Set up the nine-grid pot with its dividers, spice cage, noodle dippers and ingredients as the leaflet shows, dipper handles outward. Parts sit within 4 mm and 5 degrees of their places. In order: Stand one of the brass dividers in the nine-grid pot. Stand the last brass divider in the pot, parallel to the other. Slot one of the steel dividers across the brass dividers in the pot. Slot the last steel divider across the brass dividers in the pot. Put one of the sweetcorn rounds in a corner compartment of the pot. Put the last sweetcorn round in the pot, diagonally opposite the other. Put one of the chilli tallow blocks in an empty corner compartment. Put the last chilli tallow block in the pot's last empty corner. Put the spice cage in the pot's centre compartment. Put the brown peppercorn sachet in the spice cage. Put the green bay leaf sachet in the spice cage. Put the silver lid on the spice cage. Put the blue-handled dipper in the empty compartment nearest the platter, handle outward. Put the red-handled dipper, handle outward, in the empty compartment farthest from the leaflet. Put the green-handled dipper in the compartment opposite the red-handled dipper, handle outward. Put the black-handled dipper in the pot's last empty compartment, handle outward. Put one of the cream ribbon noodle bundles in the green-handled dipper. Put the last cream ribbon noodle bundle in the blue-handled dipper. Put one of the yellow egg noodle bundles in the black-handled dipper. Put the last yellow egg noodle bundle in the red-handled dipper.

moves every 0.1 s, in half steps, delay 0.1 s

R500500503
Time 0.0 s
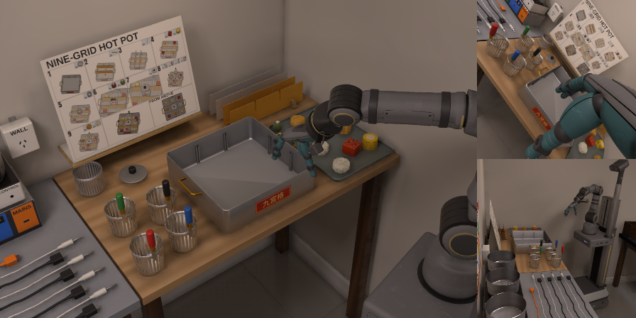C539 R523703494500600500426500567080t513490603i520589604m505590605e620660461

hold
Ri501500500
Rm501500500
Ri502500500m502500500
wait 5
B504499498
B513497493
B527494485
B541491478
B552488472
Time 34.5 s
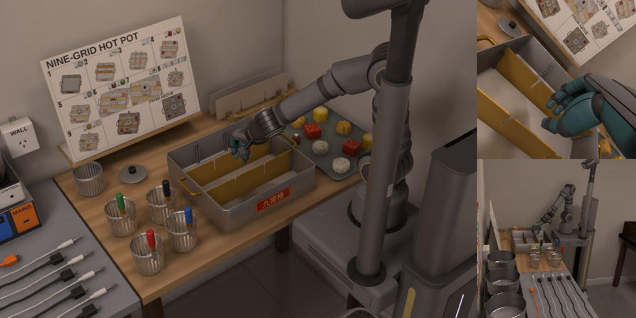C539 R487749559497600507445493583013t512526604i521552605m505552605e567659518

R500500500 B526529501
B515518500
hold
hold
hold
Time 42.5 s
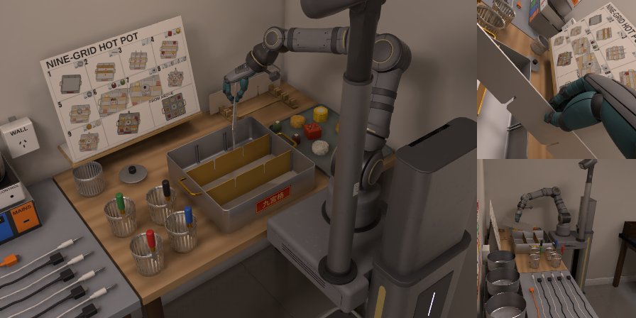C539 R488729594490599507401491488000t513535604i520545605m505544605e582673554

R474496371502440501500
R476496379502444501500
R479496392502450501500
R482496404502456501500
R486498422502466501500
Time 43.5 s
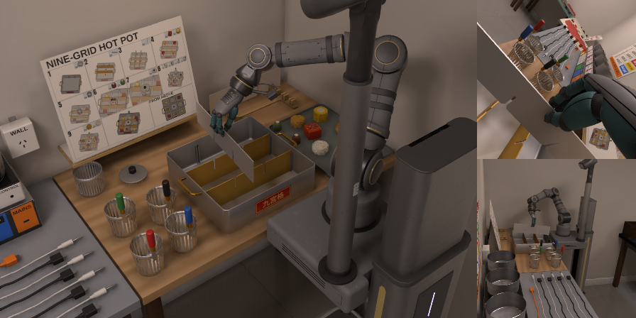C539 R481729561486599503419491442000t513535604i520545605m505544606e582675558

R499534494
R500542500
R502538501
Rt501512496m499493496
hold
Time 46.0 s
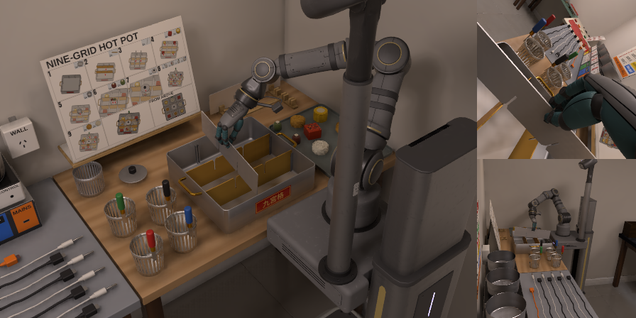C539 R484739561486599505420491441000t513535604i520545605m505544605e585677559

R500512500
R502512501t500512495i499494497
R502514501
R500514503
R497512500
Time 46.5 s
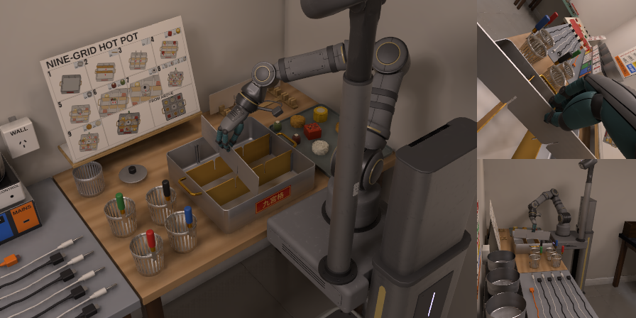C539 R485742561486599505420491441000t513534604i520545605m505544605e584678560

R494508498500496500500
R492504494500492500500
R492500491500488500500
R491498488500488500500
R493498490500488500500
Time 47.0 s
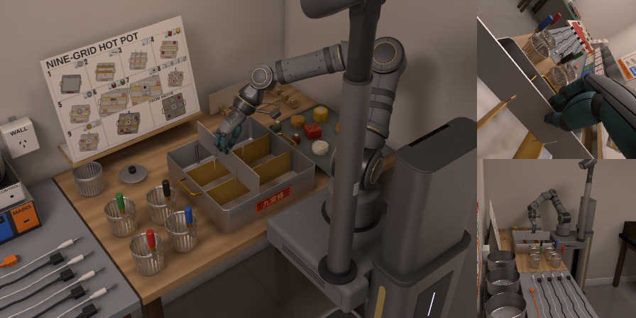C539 R483743560486599504423491437000t512534604i520545604m505544605e582679562

R493502492497492498500
R496508499496496495500
R497510500495498494500
hold
hold
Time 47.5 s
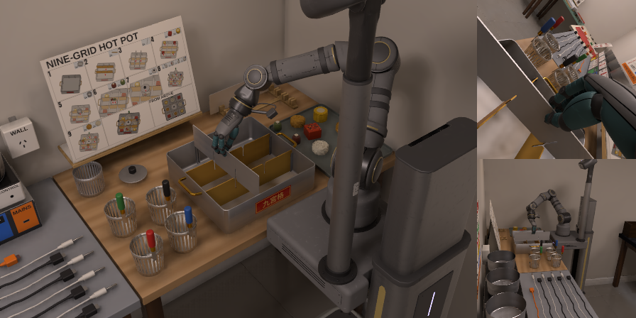C539 R482745560488599501425492435000t511534604i520544604m505544605e579680564

hold
R503498500
hold
R503494500
R503478500
R503462500502502501500t503512495
R504454498511504508500
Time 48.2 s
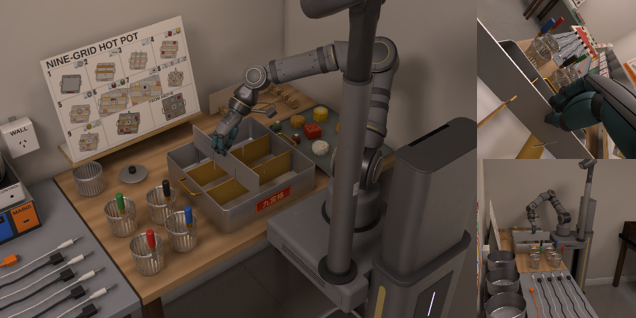C539 R482743560488599501425492435000t512534604i520545604m505544605e580680564

R502458497520508513500
R502472497519508512500
hold
hold
hold
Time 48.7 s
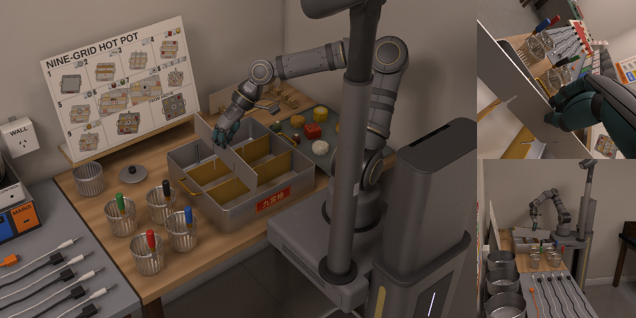C539 R482737559483598511422493437000t513534604i520545604m505544605e583676558

hold
hold
R502500501498500499500
R502502501497500498500
R502504501495500496500
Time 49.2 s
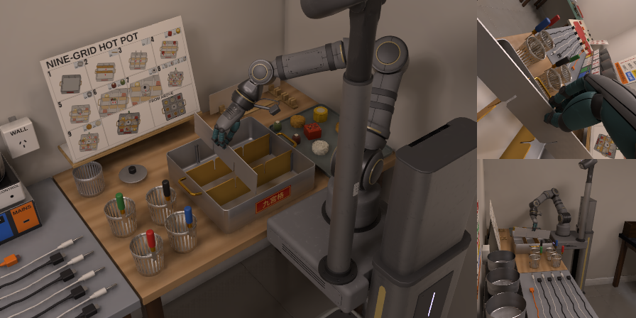C539 R482738560483598510422493437000t513534604i520545604m505544605e583676558

R502506501494500498500
R502508501
R502510501497500498500
R500512500
R500512500
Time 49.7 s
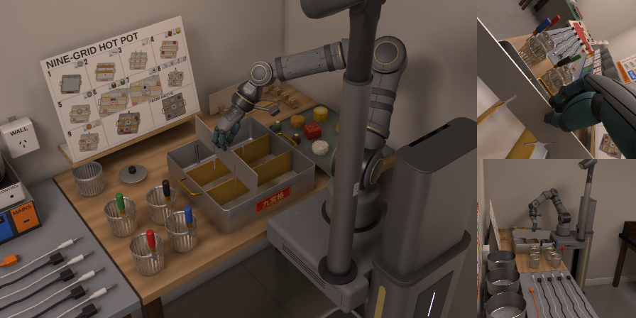C539 R482740559485599508422493437000t513534604i520545604m505544605e582677560

R500514500500500500500
R500514503
R500514503
R500510500
R501506496500498500500
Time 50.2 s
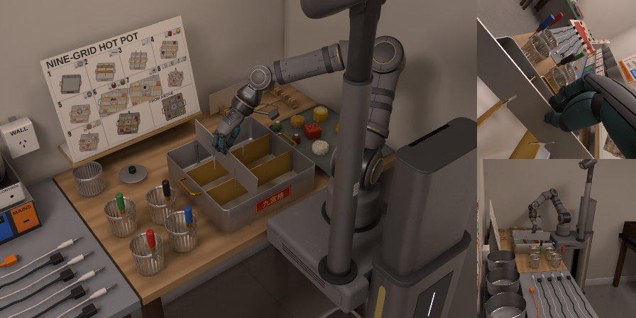C539 R482743560485599507422493437000t513534604i520545604m505544605e582678561

R501504496498498499500
R498506499497498498500
R498508503494498495500
R498508503
hold
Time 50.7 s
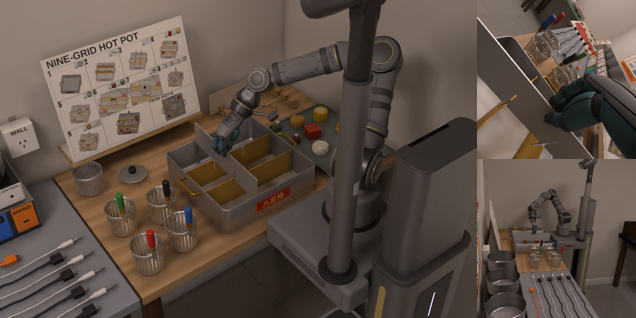C539 R482745559487599505423493437000t512534604i520545604m505544605e580679562

R502500501498500499500
hold
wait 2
R500500500
R499504502498500499500
R499508502497500498500
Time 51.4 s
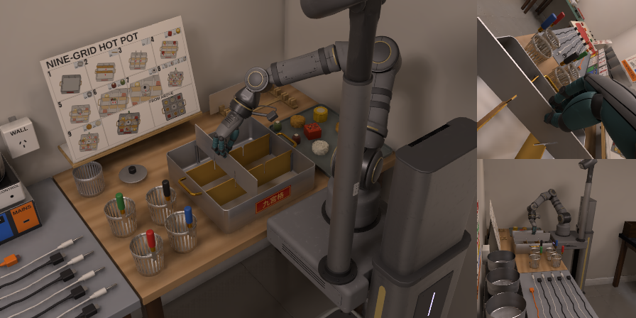C539 R482746560488599504423493437000t512534604i520545604m505544605e580679563

R498510503495498496500
R498510503
R500512503
R500512503
R500514503
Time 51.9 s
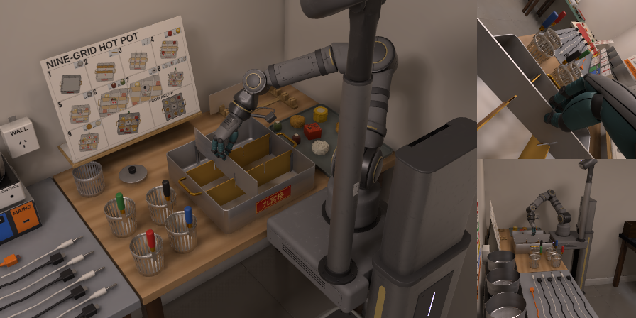C539 R481748560489599502423493436000t513534604i520545604m505544605e578680565

R499510502498500499500
hold
hold
hold
R502516501
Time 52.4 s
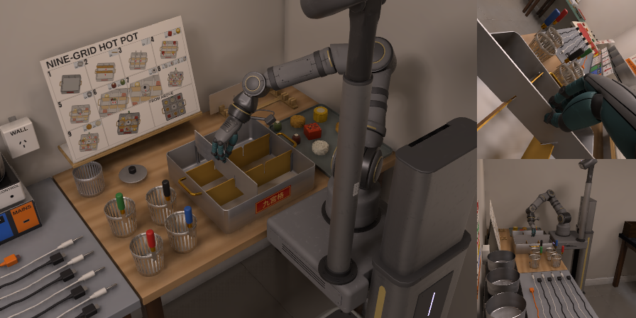C539 R481750560490599501423493436000t513534604i520545604m505544605e577681565

R502536501
R502552501
R500554500
R500546500
R500536500t500509497i498495498m500495497
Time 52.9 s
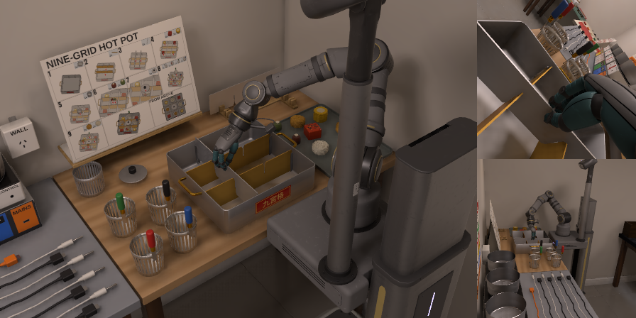C539 R481759560490599501423493436000t513534604i520545604m505544605e576684568

R502520501t500503499i499498499m500498499
Rt500499500i500501500m500501500
Rt500499500i501502500m500502500
Rt500498500i501502500m500502500
Rt500498500i500503500m500502500
Rt501495500i500505500m500506500
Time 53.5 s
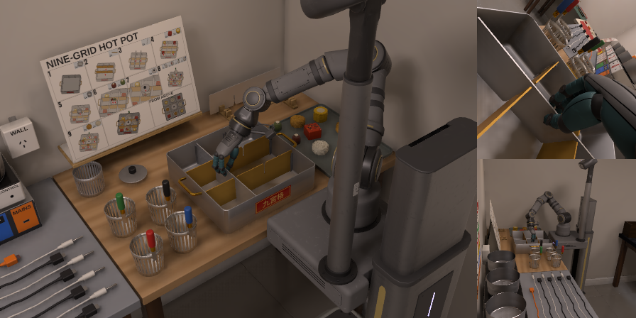C539 R481762560490599501423493436002t512532604i521547605m505546605e575685569

Rt501495500m500506500
hold
Ri500502501
hold
Rt500499500
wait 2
R500476503
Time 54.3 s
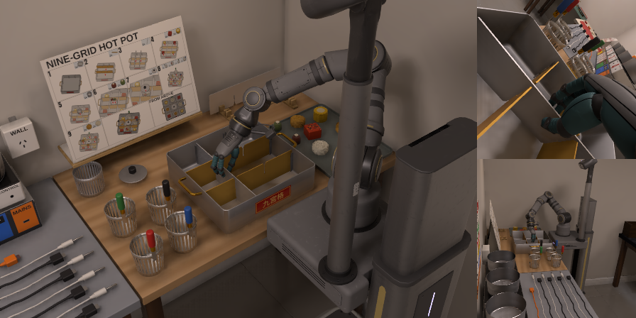C539 R481762560490599501423493436013t513526604i520552605m505552605e575685569

R500450510499502502500
R503428532499508502500
R509424562499516502500
R513440592498534503500
R518462613498550503500
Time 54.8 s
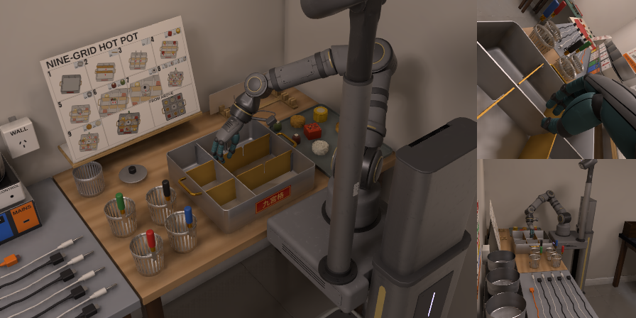C539 R482750568489599502419492442013t513526604i520552605m505552605e579682566

R518484629495560504500
R520494637495562504500
R520498643496562505500
R522500644496560505500
R520500643498560503500
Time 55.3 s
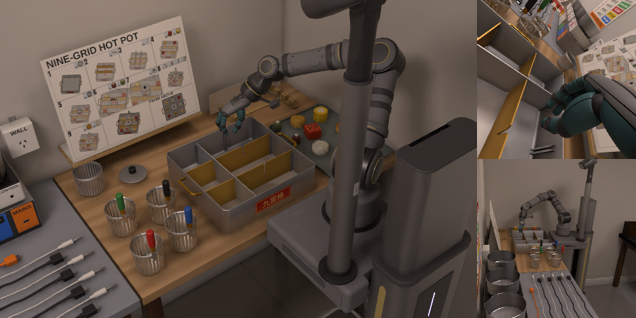C539 R486748594487599503403488480013t513526604i520552605m505552605e582681564

R520500643498560503500
R520500643498560503500
R520500643499560504500
R519500644501560506500
R519500644501560506500
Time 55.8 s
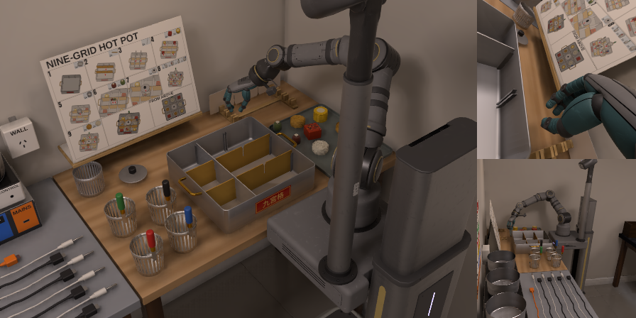C539 R490748623486599506403485521013t513526604i520552605m505552605e577682567

R520500643502560507500
R519500642502560507500
R519500642504560505500
R519500642502560504500
R517500640502558504500
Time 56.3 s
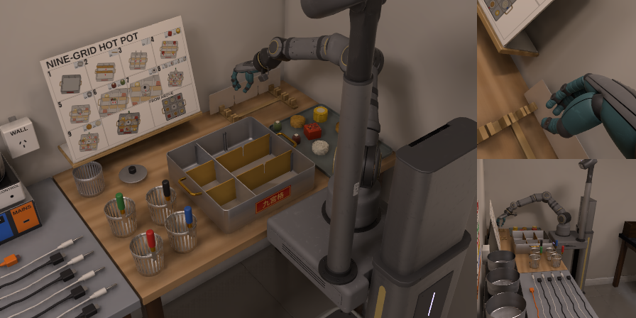C539 R494748652486598512420482558013t513526604i520552605m505552605e567686572

R516500635502556504500
R513500612502548504500
R510500587503536502500
R504500551503522502500
R501500526
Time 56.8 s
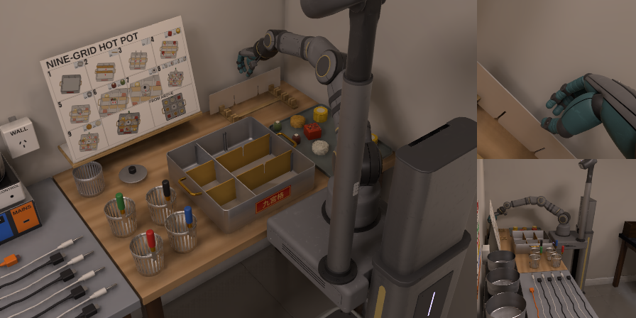C539 R497748673488598516442480579013t513526604i520552605m505552605e554695577

hold
hold
R500500500
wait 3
R501500498
hold
hold
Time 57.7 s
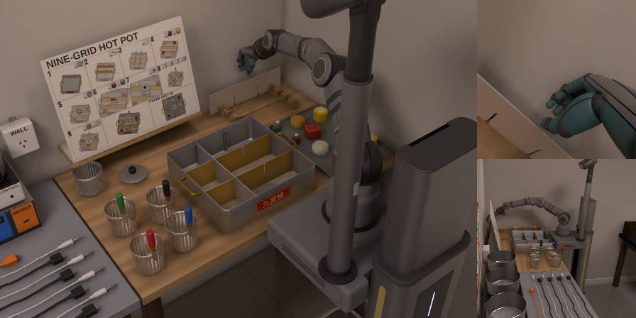C539 R497748674488598517443479580013t513526604i520552605m505552605e553695577

hold
R500516500
R499534502
R499552502
R499556502500502500500t500502500i500497500m501498500
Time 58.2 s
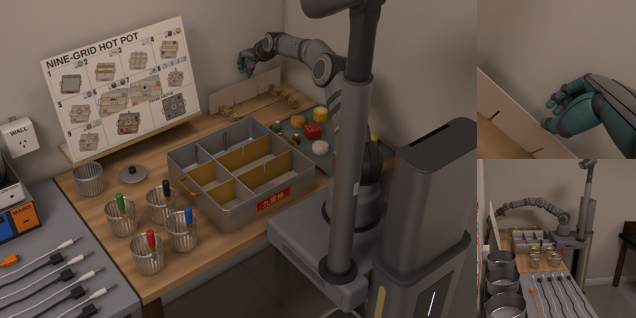C539 R497752674488598517443479580013t513526604i520552605m505552605e553697578

R497552500t500504500i500494500m501495500
R497540500t500504500
R498526499t500504500i499494500m500495500
Rt500504500i499494500m500495500
Rt500504500m500495500
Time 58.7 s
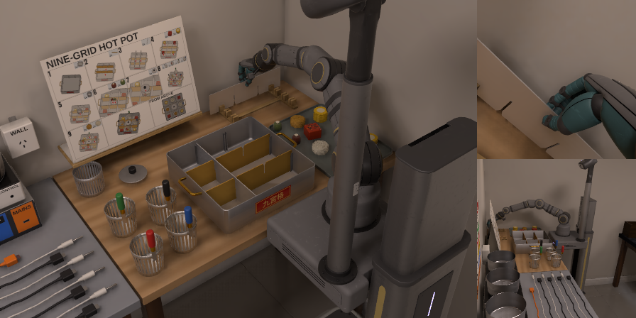C539 R497760674488598517444479580002t513531604i520545606m506546605e553700579

Rt500504500i500496499m500496500
Rt500502499m499499499
Rt500508497i499495498m499497498
Rt501513495i498493498m499495497
Rt501513495i498493497
R502484501t501513495i498492497m500494497
R502458501
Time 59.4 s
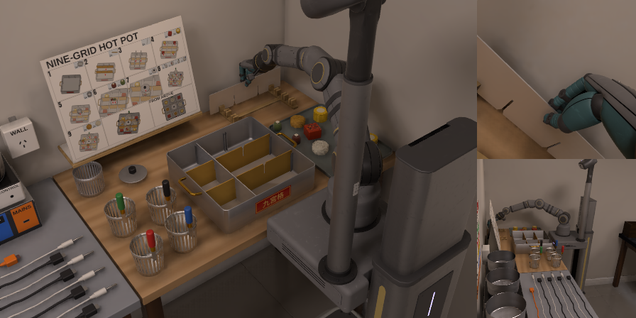C539 R497760674488598517444479580000t513533604i520543606m505543605e553700579

R502420501
R500384500
R500360500
R500346500
R500344497
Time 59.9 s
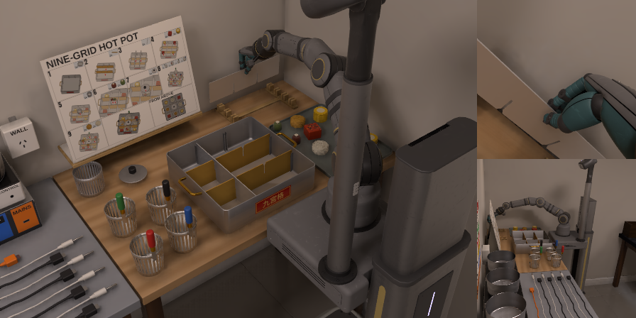C539 R497743675488598517444479580000t513533604i521542605m506543605e552694576

R500346493
R501366486500502500500
R501396478500506500500
R501428466498514499500
R500456453500520497500
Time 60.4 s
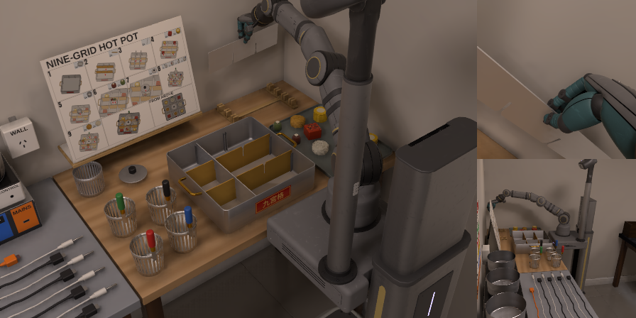C539 R497716672488598517445479581000t513533604i521541605m506543605e549690573

R501472436498528496500t502513495
R504482421498536496500
R505484404498544496500
R507486390496552495500
R507486380495558496500
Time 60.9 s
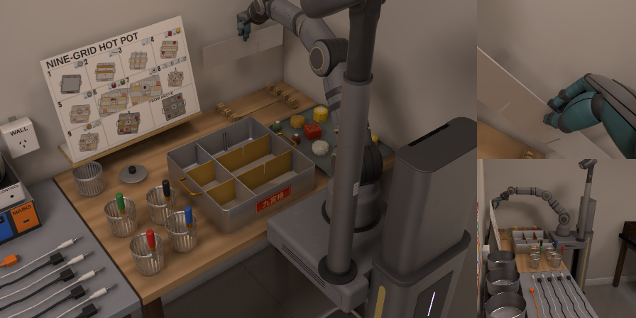C539 R497712658495598518464481591000t513533604i521541605m506543605e549672556

R508484373495562496500
R507484370495562496500
R507484368496564495500
R507484368495564494500t503514495
R505484366495564494500
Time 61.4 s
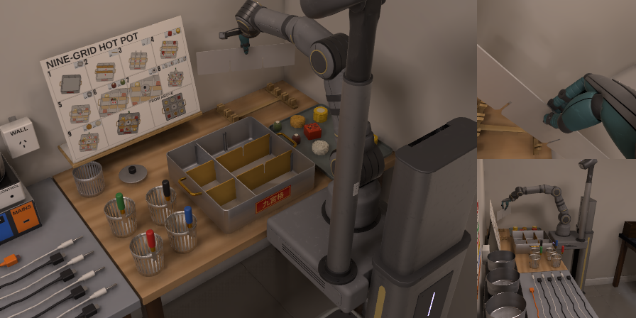C539 R498710633503599515504484599000t513533604i521542605m506543605e547663537

R505484366494562495500
R504484368494562495500
R506486369492562497500
R503490372492564497500
R504494378492562497500
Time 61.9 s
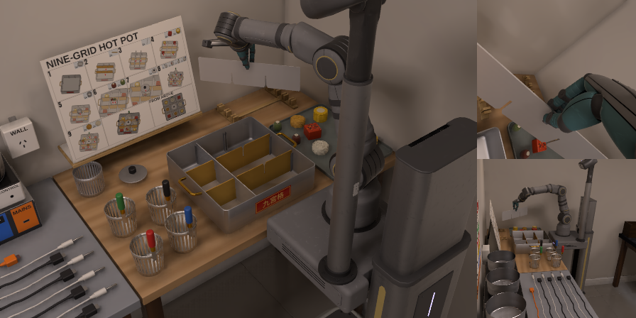C539 R500707606510599509544487589000t514533604i521542605m506543605e548661530

R504496385492558497500
R504498395492552497500
R502498407492544497500
R503500422494536498500
R503504440494530498500
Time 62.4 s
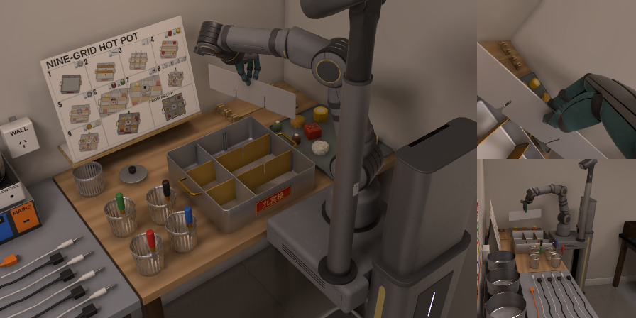C539 R501707585513599501573490567000t514533604i521542605m506543605e546661528

R502516454494522498500
R502536467496514499500
R501560478
R501584488
R501594496
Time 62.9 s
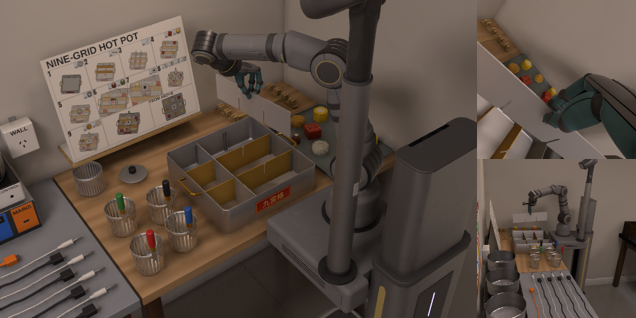C539 R501714576513599497581491558000t514533604i521542605m506543605e546662528

R501596498
R500584500
R500566500
R502552501
R502548501
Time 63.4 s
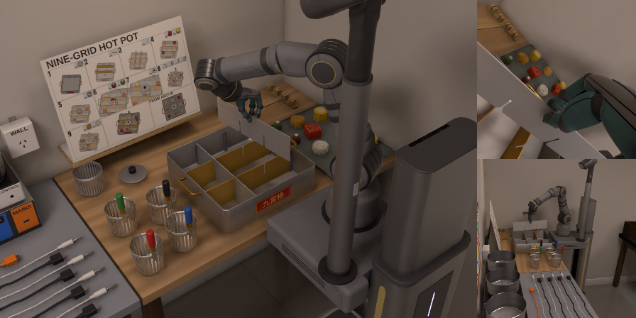C539 R501731576514599497581491558000t514533604i521542605m506543605e543663529

R502540501
hold
hold
hold
R502498501
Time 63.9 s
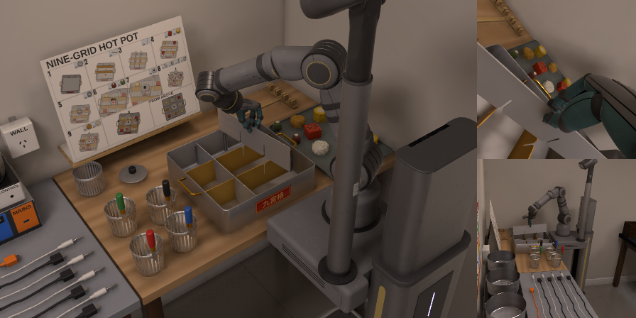C539 R501737576513599497581491558000t514533604i521542605m506543605e541663530

hold
hold
hold
hold
R500496503
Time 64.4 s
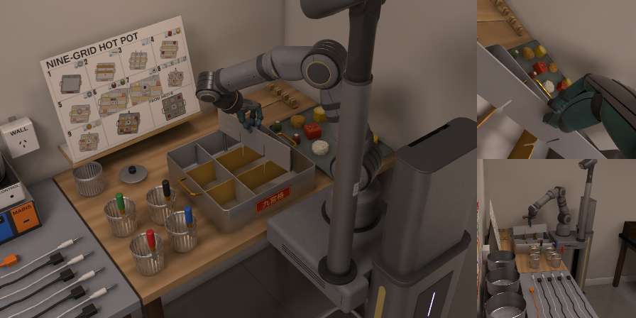C539 R501737576513599497581491558000t514533604i521542605m506543605e541663530

hold
hold
hold
R506496505498500499500
R510494510497500498500
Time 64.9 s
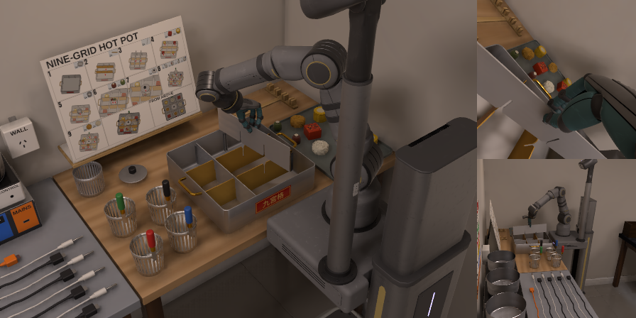C539 R501737576513599497581491558000t514533604i521542605m506543605e541663530

R515492514
R515490514495500496500t503514494i497493497m498493496
R515490514495500496500
R513490512495500496500
R510492510
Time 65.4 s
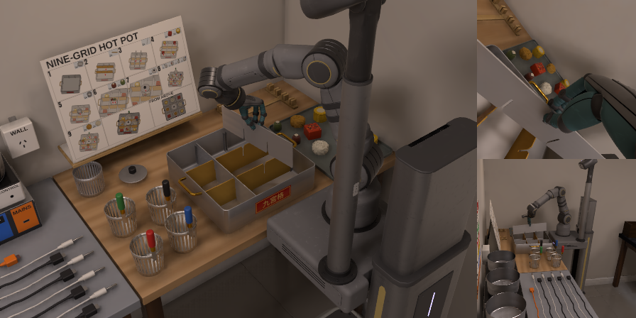C539 R503736578516599494581491558000t514533604i521542605m505543605e542663531

hold
hold
hold
hold
R498498499
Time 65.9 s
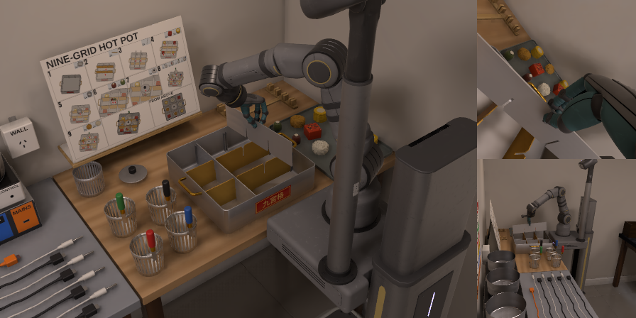C539 R504736579516598493581491558000t514533604i521542605m505543605e542663531

R494500495
R492500491
R490500490502500501500
R489500492
R492502494
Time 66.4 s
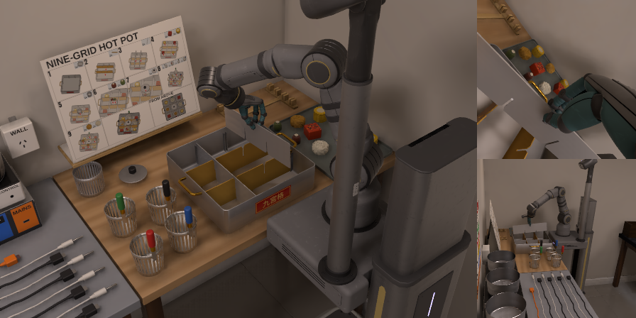C539 R503736577516599494581491558000t514533604i521542605m505543605e541663531

R494508498
R499510502
R500512503
R502512501
R502514501
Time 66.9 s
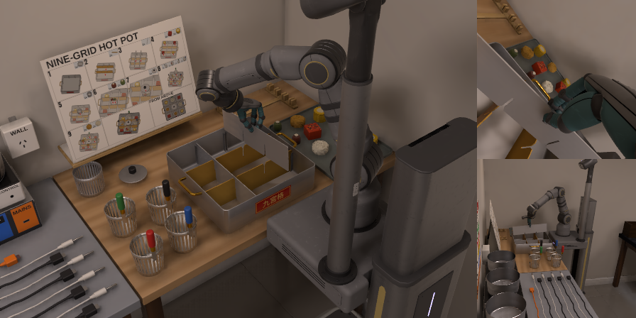C539 R502738577516599494581491558000t514533604i521542605m505543605e540664531

R502514501
R500514503
R500512503
R502512501t502514495i497492497m500494497
R501512498e500502510
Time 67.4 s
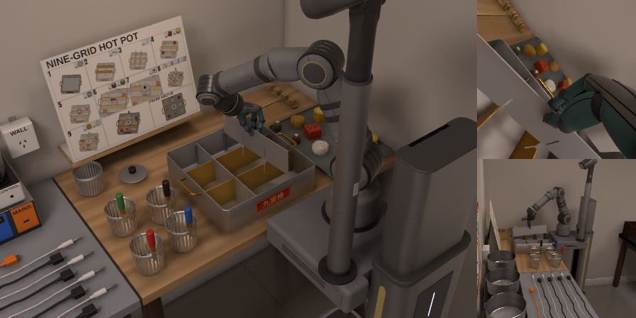C539 R502742577516599494581491558000t514533604i521542606m505543605e539664532

R501512498
R500508503
R498506506
R499504504502500504500
R500508500505500506500
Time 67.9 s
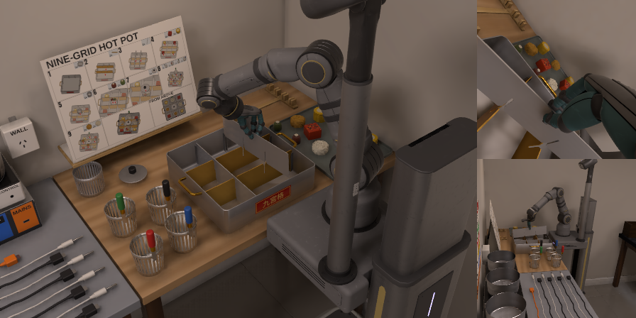C539 R501744577516599494581491558000t514532604i520542606m506543605e539665534

R504508498
R504506498505500504500t502515494m499495497
hold
hold
hold
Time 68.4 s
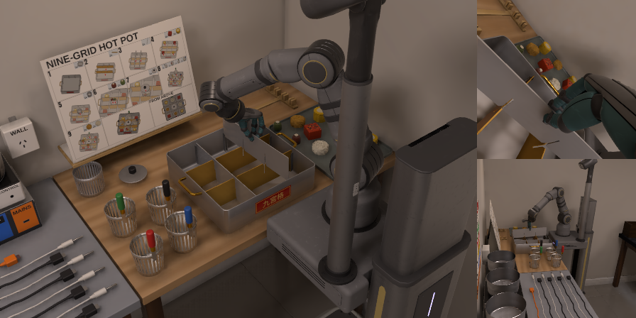C539 R502745577513599497581491558000t513533604i520542606m505543605e540664533

hold
R499496502500502500500
R497496500500504500500
R498500499502506501500
R501506498505504504500
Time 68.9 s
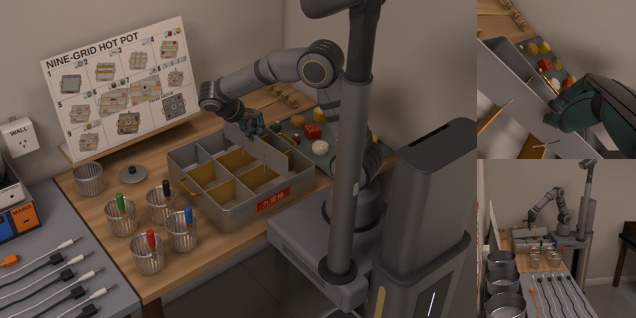C539 R501745577513599497582491556000t513533604i520542606m505543605e539665533

R504510495506502505500
R505512496508500506500
R505512496
R503512500505500504500
R501512498
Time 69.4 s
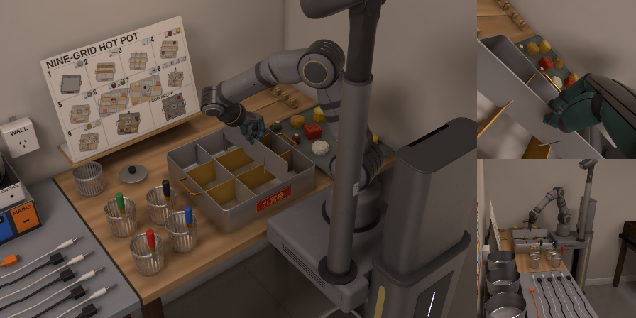C539 R502748576510600501583491555000t513533604i520542606m505543605e540664532

R500512500
R500508500
R502504501
hold
hold
